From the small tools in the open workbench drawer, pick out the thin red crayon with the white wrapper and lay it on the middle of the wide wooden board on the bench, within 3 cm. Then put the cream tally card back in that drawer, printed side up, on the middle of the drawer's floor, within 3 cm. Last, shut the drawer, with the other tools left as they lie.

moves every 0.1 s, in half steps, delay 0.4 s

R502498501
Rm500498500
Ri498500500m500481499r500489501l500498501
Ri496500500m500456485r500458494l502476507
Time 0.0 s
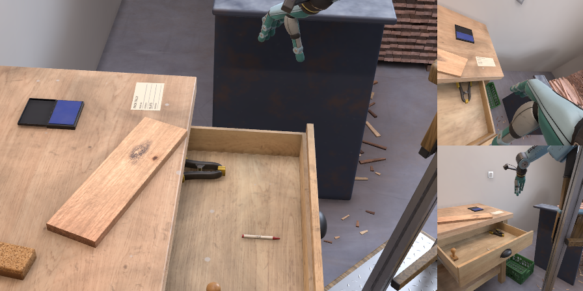C539 R544712607500600500435500576096t515488623i521606624m504606625r487607622l472604602e640617628

Ri495500500m502445462r502437467l506446496
Rm502460456r503450448l507439468
Ri498500500l505462455
Rl501489465
Rm500499494l500500486
Ri499500500m500500495r500501495l500501494
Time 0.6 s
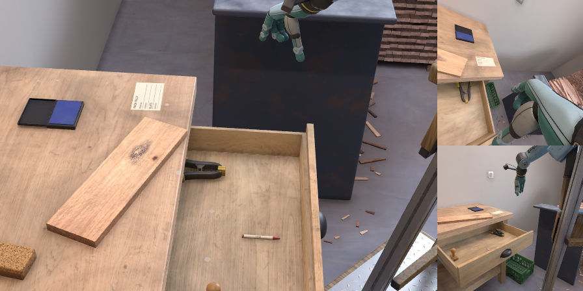C539 R544712607500600500435500576073t515488623i516605624m505547590r489543590l477549597e640617628

R501506490500490500500t500503501i500496501
R498520475500474500500t500507501i500493501
R496530460500460500500t500510501i500491501
R494538453499452502500t500511500i500490500
R495538449499450502500t500509499i500490496
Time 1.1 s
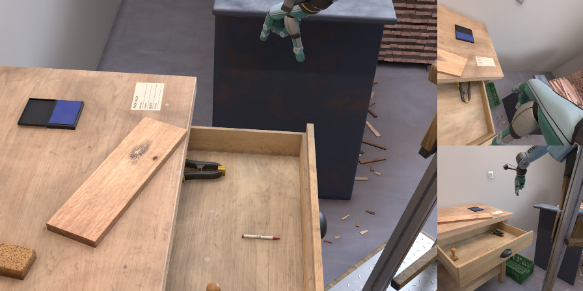C539 R544712607500600500434500575071t515488623i515604624m506543574r490540567l478538560e640617628

R497540450499448502500t500509494i500490491
R496538451500448500500t500510488i500491487
R496540451500448500500t501511484i501491486
R494538451500448500500t501510488i501495492
R495540449498448499500t500505493i501496496
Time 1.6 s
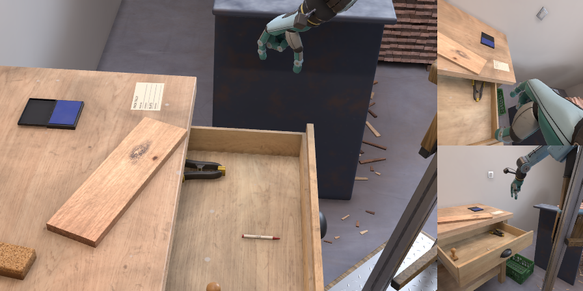C539 R543719598500600500414500552045t515505623i515586621m506543574r490540566l478539560e639617628

R494540451498448499500t500503498i500497499
R494540451498448501500t500502499i500497499
R494538451499448502500t500506499i501493498m501500498r500500497l501501498
R496540451499448502500t500501500i500499500m501500500r500500499l500501500
R496538451500448500500t500504499i500496499m500500499r500500498l500500499
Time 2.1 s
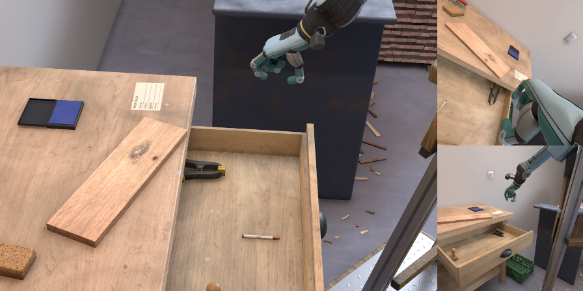C539 R541727589501600500402500518028t516517606i516576607m506543574r490540566l478539560e634619627

R496540451498448499500t500498500i499503501m500500501r500500501l500500501
R494540451498448499500
R494540451498450499500m500500501
R494538451498450501500r500500501
R494538451499448502500
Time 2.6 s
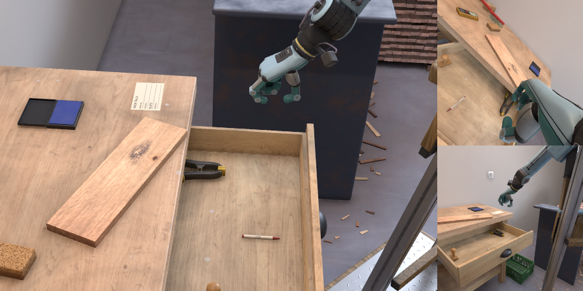C539 R540735579500600501402500482021t516522606i517572606m506544573r490540565l479539559e628622627

R494540451500448500500
R494540451500448500500
R492540450498448499500
R494538451498448499500
R494540453498448499500
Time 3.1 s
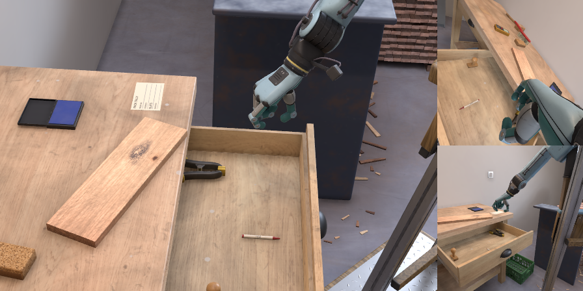C539 R539744569500600501414500449025t516519606i516575607m506543574r490540566l479539560e616628630

R493540455498448501500
R495542457498448501500
R494544459498448499500
R495546462498448499500
R494550466498448499500
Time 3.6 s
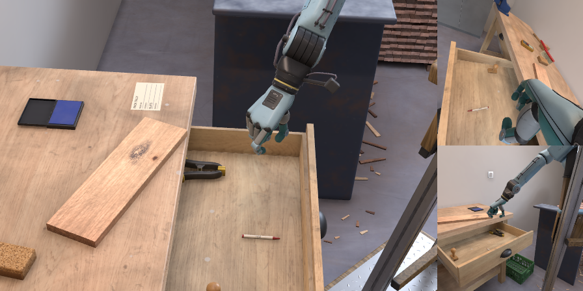C539 R537752560500600501437501422025t516519606i516575607m506543574r490540566l479539560e596644645

R497552470498448499500
R498556475498448499500
R501562482498454499500e449640522
R501570490498464499500e462620513
R502572494499476502500e474592506
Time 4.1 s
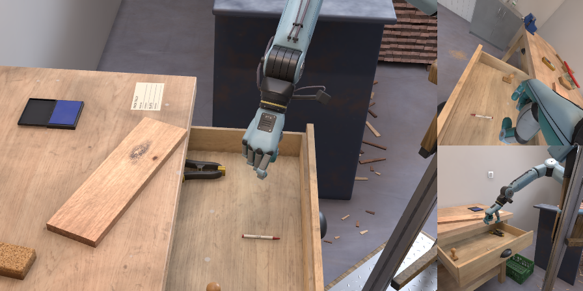C539 R536762552500600500469501405025t516519606i516575607m506543574r490540566l479539560e578671658

R502570499499486502500e482566497
R502554499
hold
hold
R502502499
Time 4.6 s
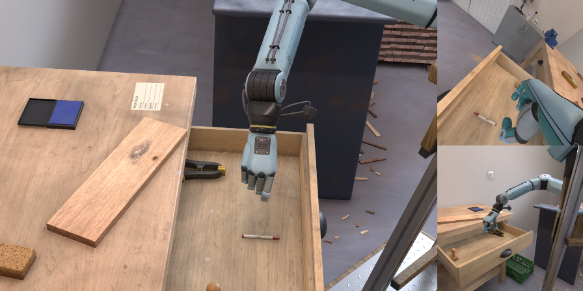C539 R535775550500600500492500400025t516519606i516575607m506543574r490540566l479539560e570693660

hold
hold
R502498501
hold
R502496501
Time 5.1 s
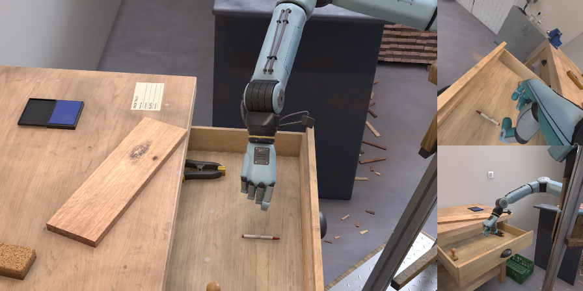C539 R535780550500600500493500400025t516519606i516575607m506543574r490540566l479539560e570696660

R504496501
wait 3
R502520501t500501500i500498500
R502544501t500504500i500495500
R501574502500502500500
R501592502i501495500
R501600502500504500500i501496500
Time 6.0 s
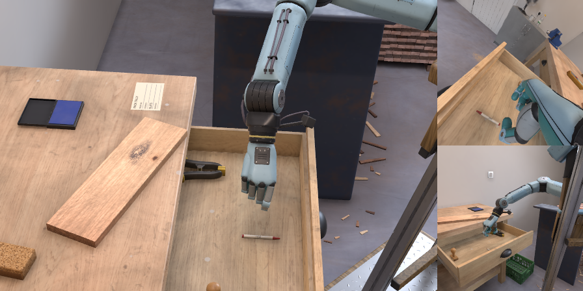C539 R536780550500600500493500400025t516519606i516575607m506543574r490540566l479539560e570696660

R501600502t501502500e489558485
R501590502t501503500e491560487
R501578502t501504500e494554492
R502562501t500501500i500498500
R502546501t500505499i501493498m500500498r500500498l500500498
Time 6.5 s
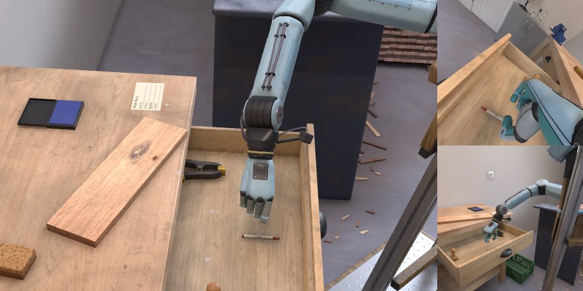C539 R536795550500600500492500400017t516523606i518567607m506543574r490540566l479539560e568704657

R502528499t500501500i499500500m500500501r499500500l500499500
Ri499502501m500500501
Rt500499501m500500501r500500501l500500501
hold
hold
